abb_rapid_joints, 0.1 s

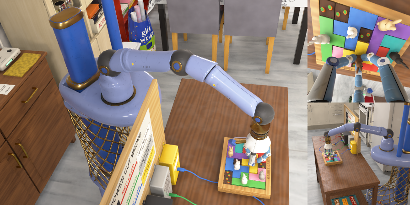R joints -13 70 -18 46 18 67 -99, 688 72 59, -2 -1 -100, -16 99 -1, 13, tips 0 -14 145, 13 7 145, -13 7 145. Torso joints 567. Base. Camera 978 -703 1122, -52 52 -68, 77 63 -11
MoveAbsJ [-13.5,70.2,-17.8,45.6,17.5,67.2,-99.4], vmax, fine, tool0;
g_MoveTo 13.1;
Set_thumb [0.0,-14.2,144.9];
Set_index [13.0,7.2,145.2];
Set_middle [-12.8,7.1,144.8];
Set_torso [567.4];
Set_base [0.0,0.0,0.0];

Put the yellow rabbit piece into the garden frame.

MoveAbsJ [-13.4,70.6,-17.7,45.6,17.5,66.7,-99.4], vmax, fine, tool0;
g_MoveTo 26.6;
Set_thumb [0.0,13.8,126.4];
Set_index [-22.2,-14.4,114.2];
Set_middle [21.6,-11.8,115.0];
Set_base [0.0,-0.1,0.0];
